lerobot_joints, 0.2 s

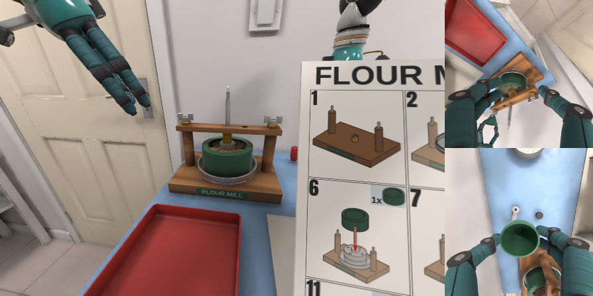R joints 115 76 -118 83 -65 71 43, 510 -396 988, 0 -2 -100, -92 39 -1, 55, tips 0 -37 145, 12 35 146, -12 37 146. L joints 109 61 -89 104 -71 56 84, 489 61 1040, 15 -39 -91, 93 37 0, 60, tips 0 41 146, 12 -36 147, -12 -36 147. Torso joints 478. Base. Head -14 24. Camera 198 -23 1066, 88 -23 -41, -25 -97 0
{"right_j1.pos": 114.8, "right_j2.pos": 75.6, "right_j3.pos": -117.6, "right_j4.pos": 83.3, "right_j5.pos": -64.8, "right_j6.pos": 71.2, "right_j7.pos": 43.4, "right_grip.pos": 44, "right_thumb_x.pos": 0.0, "right_thumb_y.pos": -36.6, "right_thumb_z.pos": 145.4, "right_index_x.pos": 11.5, "right_index_y.pos": 35.3, "right_index_z.pos": 146.3, "right_middle_x.pos": -11.5, "right_middle_y.pos": 36.7, "right_middle_z.pos": 146.4, "left_j1.pos": 108.6, "left_j2.pos": 60.9, "left_j3.pos": -88.9, "left_j4.pos": 103.5, "left_j5.pos": -70.8, "left_j6.pos": 55.8, "left_j7.pos": 83.5, "left_grip.pos": 48, "left_thumb_x.pos": 0.0, "left_thumb_y.pos": 41.0, "left_thumb_z.pos": 146.1, "left_index_x.pos": 11.5, "left_index_y.pos": -36.5, "left_index_z.pos": 146.9, "left_middle_x.pos": -11.5, "left_middle_y.pos": -36.4, "left_middle_z.pos": 146.9, "t1.pos": 478.1, "forward.pos": 0.0, "left.pos": 0.0, "turn_left.pos": 0.0, "pan.pos": -14.4, "tilt.pos": 24.1}

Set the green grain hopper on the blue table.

{"right_j1.pos": 111.8, "right_j2.pos": 80.6, "right_j3.pos": -118.7, "right_j4.pos": 85.2, "right_j5.pos": -66.8, "right_j6.pos": 68.4, "right_j7.pos": 39.8, "right_grip.pos": 32, "right_thumb_x.pos": 0.0, "right_thumb_y.pos": -22.6, "right_thumb_z.pos": 143.1, "right_index_x.pos": 11.5, "right_index_y.pos": 24.7, "right_index_z.pos": 144.5, "right_middle_x.pos": -11.5, "right_middle_y.pos": 25.1, "right_middle_z.pos": 144.6, "left_j1.pos": 108.7, "left_j2.pos": 61.0, "left_j3.pos": -89.0, "left_j4.pos": 103.7, "left_j5.pos": -71.0, "left_j6.pos": 55.7, "left_j7.pos": 83.6, "left_grip.pos": 40, "left_thumb_x.pos": 0.0, "left_thumb_y.pos": 36.6, "left_thumb_z.pos": 145.6, "left_index_x.pos": 11.5, "left_index_y.pos": -32.9, "left_index_z.pos": 146.4, "left_middle_x.pos": -11.5, "left_middle_y.pos": -32.9, "left_middle_z.pos": 146.4, "t1.pos": 477.9, "forward.pos": -0.1, "left.pos": 0.0, "turn_left.pos": 0.0, "pan.pos": -14.3, "tilt.pos": 24.1}
